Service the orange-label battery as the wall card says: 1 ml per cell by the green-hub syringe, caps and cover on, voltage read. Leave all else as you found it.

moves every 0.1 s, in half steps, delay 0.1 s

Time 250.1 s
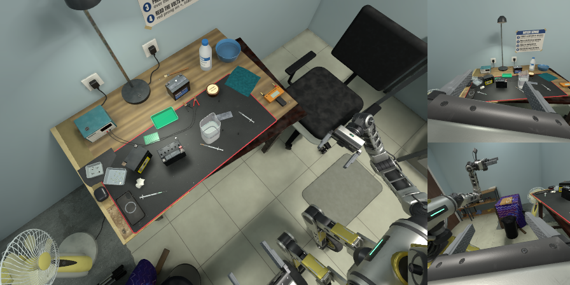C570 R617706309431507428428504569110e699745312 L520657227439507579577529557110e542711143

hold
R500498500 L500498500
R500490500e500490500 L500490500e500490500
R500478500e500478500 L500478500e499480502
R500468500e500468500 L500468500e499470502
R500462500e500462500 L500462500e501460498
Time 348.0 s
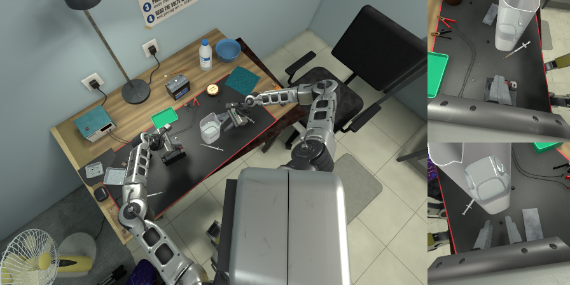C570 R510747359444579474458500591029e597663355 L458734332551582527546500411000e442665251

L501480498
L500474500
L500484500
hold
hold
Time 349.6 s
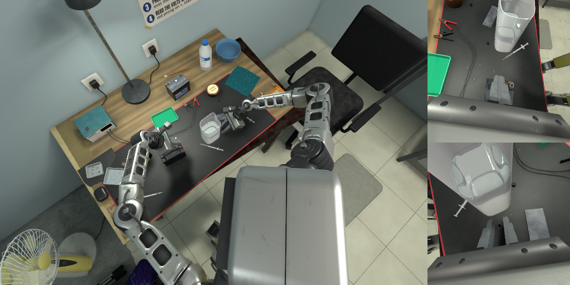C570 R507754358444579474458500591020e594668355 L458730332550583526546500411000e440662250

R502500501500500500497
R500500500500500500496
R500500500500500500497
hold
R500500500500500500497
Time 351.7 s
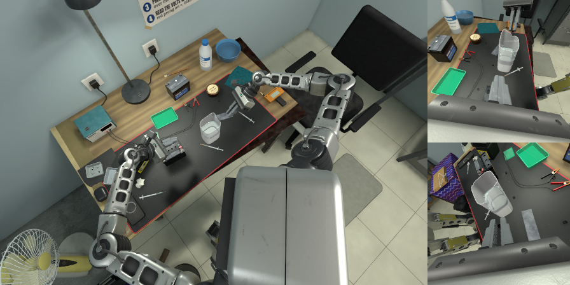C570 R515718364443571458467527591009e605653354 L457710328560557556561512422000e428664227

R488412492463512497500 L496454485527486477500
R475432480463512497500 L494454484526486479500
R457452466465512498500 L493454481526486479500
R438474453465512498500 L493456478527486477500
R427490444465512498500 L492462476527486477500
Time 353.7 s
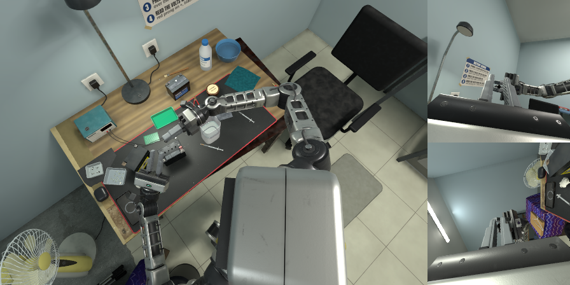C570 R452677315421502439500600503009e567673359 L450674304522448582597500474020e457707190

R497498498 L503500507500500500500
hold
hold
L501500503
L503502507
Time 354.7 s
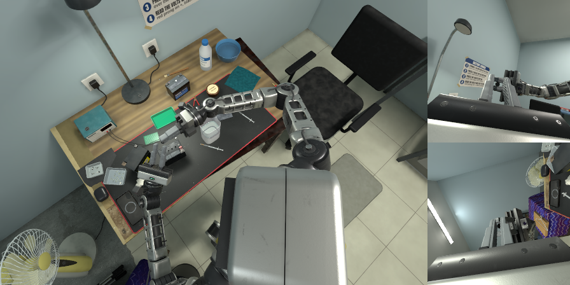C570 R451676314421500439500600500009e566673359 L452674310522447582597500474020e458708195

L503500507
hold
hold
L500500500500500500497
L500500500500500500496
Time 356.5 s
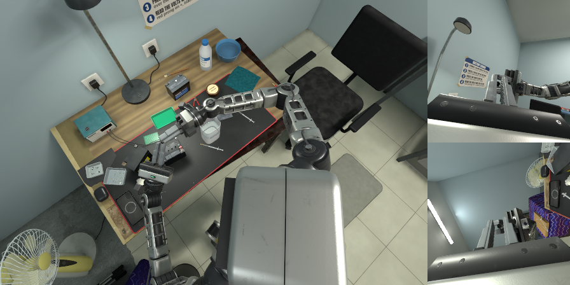C570 R451676314420500440500600500020e566673359 L453674311522447582597500474009e458708196

hold
hold
R504500512 L497502491500500500505
R510504528501500498500 L493504481499500502500
R519514547508500496500 L492510476495502504500
R530522563514500493500 L493518481488506507500
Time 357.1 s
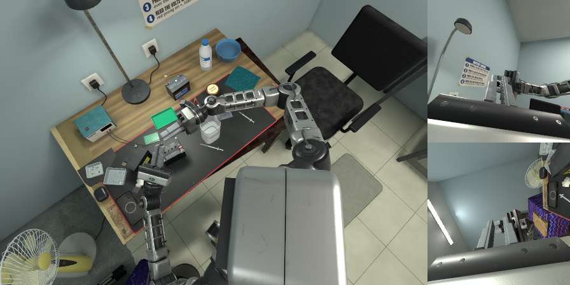C570 R453677318420502439501600501020e567673359 L452675308522448583597501474009e458708194

R541528576521502490500 L497530493482510512500
R549530584526502486500 L500538507477512516500
R555524590530502484500 L502544518473514518500
R558518592534502482500 L502546523470514519500e443450510
R559514591534502482500 L503546524470514519500e446448516
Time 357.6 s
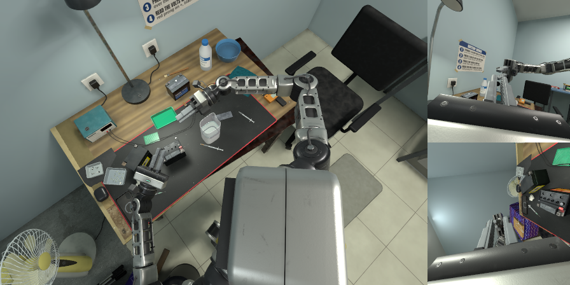C570 R465684340421525444513596524020e578663361 L452684309537469588593507464009e448700190

R560512594533504484500 L503548524470514519500
R560512594533504484500 L504548527470514519500
R560510594534502482500 L504546527470514519500
R560510594534502482500 L503546524470514519500
R560510594534502482500 L504548522470514519500
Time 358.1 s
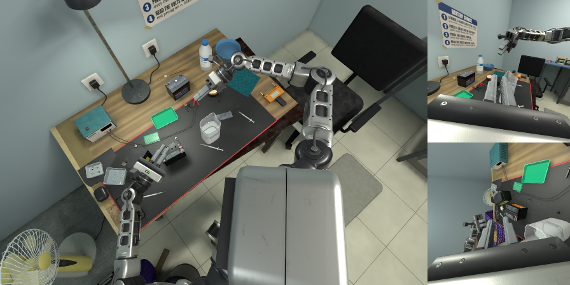C570 R481687366426553459528580553020e588654361 L452697316551501586586510449009e435687197

R556518589533502484500 L504546522470514519500
R552532581533504484503 L502546523472514520500
R543554568532504481500 L500546522471514521500
R535572555534504482503e502494501 L501546520469514520500
R527590542533502484500e504502498 L501546520470514519500
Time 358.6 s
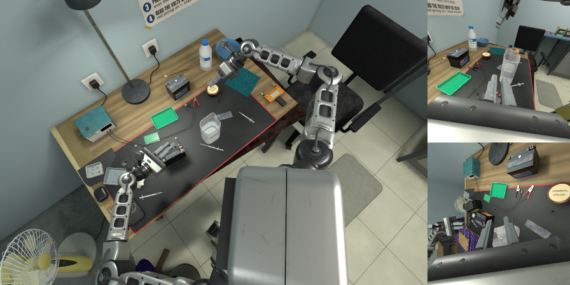C570 R495696388436574481541555573024e591651360 L453710322558533574576509436009e429676210

R523600535533502484500 L503548521470514519500
R520608531534504482500 L503548524472514520500
R520606531534504482504 L502548523473512518500
R520604531533502484500 L502548518478510514500
R519602530532502485500 L501546513482508512500
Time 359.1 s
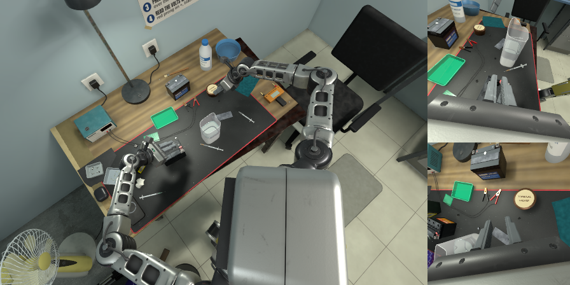C570 R501724397448585507549522584028e590654360 L453723328559560554566502425009e430668228

R516594526526502486500 L502538508489506509500
R513582521521502490500 L501526506495502504500
R508560513514502493500 L502516501
R504538505
R503518502
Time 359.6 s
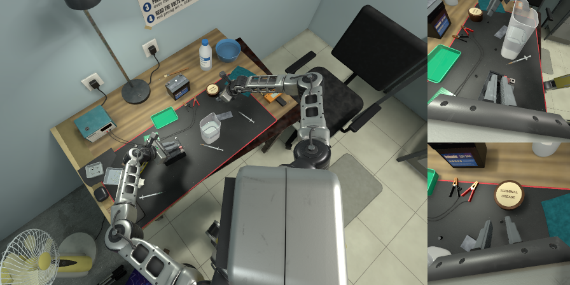C570 R504745403456587524551502586028e584661361 L453731329558567547564500423009e434669237

hold
hold
hold
L498506499
L498512499
L501512498
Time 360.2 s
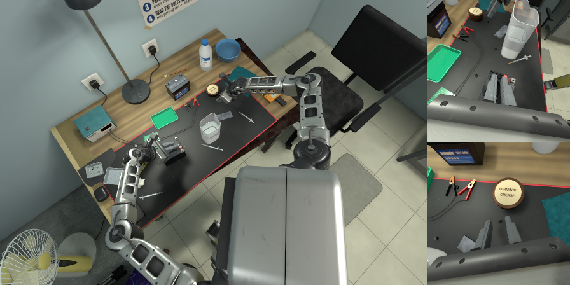C570 R505747403457587525551501586028e583662361 L453732329558567547564500423009e434670237

L502508501499500502500
L503504502498500503500
L504502505496500507500
L505502503489502512500
L505504503485500519500e499462526
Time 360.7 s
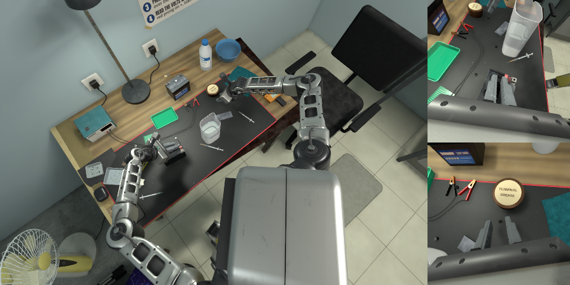C570 R505747403457587525552501586028e583662361 L454733329555570545564500423009e434670238

Re496494502 L502506501483500522500
L500506500484500520500
hold
R500502500501500498500 L498502499497500505500
hold
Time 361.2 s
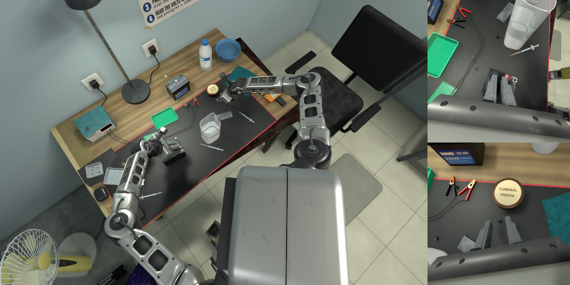C570 R505747403457587525552501586028e583661361 L454734330544582536563500423009e435661244

L498502499500500500500
L498502499500500500510
L498502499500500500506
L502502497
R500498500
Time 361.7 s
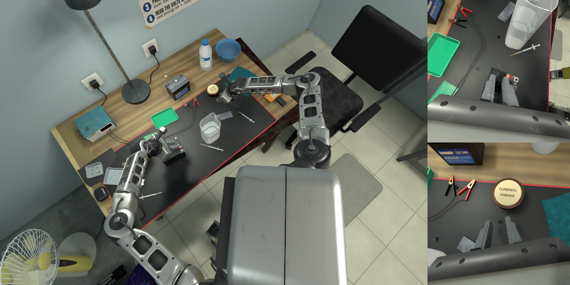C570 R505747403457587525552500586028e583661361 L454734330543583536564500423015e435661244

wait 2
L502496501
L501494503498500499485
L501494503
L502496501
L502502501
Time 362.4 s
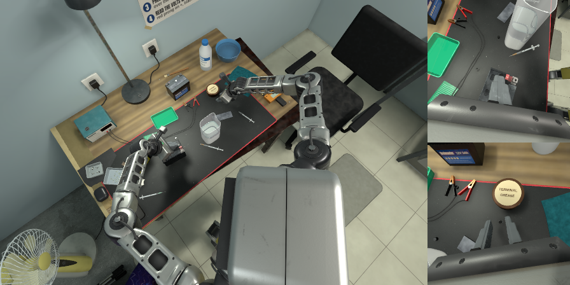C570 R505747403457587525552500586028e583661361 L454734330543583536564500423000e435661244

L500506500
L502514501
L502518501
L501522498
L501526498
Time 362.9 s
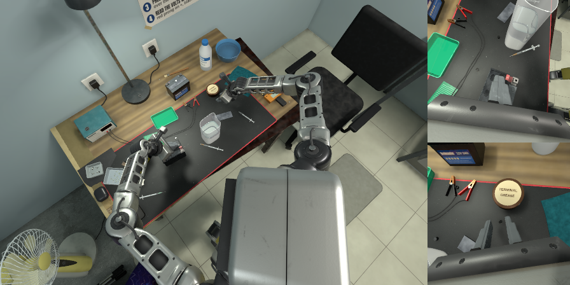C570 R505747403457587526552500586028e583661361 L454734330544582536564500423000e436662244

L501524498
L501520498
L501506498
L501492498
L503480499
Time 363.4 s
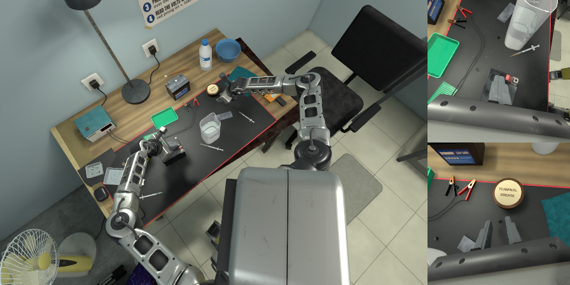C570 R505747403457587526552500586028e583661361 L454734330544582536564500423000e436662244

L500474500
L498484499
L500496500
hold
hold
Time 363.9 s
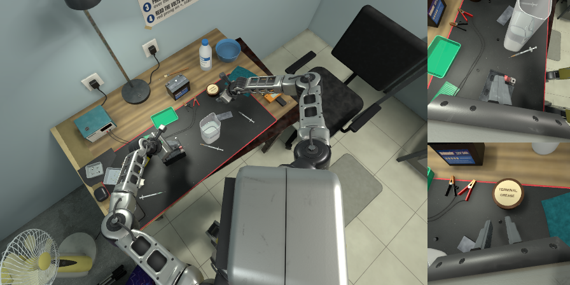C570 R505747403457587526552500586028e583661361 L454731330544583536564500423000e434659244

R499506502500500500497
R495514504
R492522504500500500497
R492528504
R495526504500500500497
R496520502
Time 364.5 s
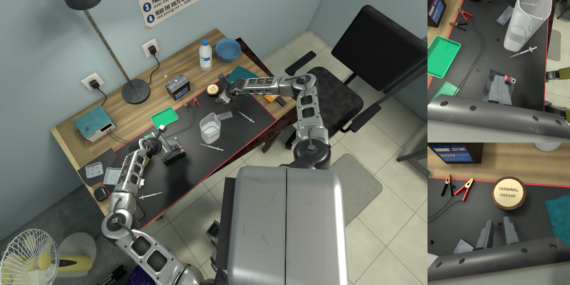C570 R504750404457587525552500586023e580664361 L454731330544583536564500423000e434659244

R499514502
R500508500
hold
hold
R500500500502500501497
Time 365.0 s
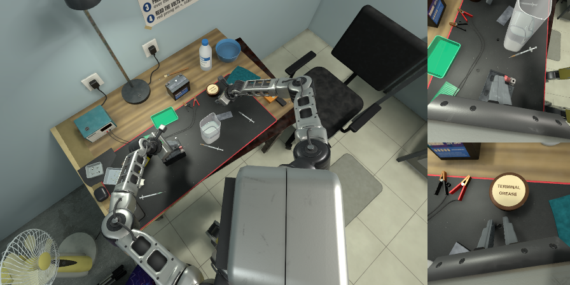C570 R503755404457587525552500586020e578666361 L454731330544583536564500423000e434659244

R499500502500500500496
hold
R500500500500500500497
R500500500
R500500500500500500497
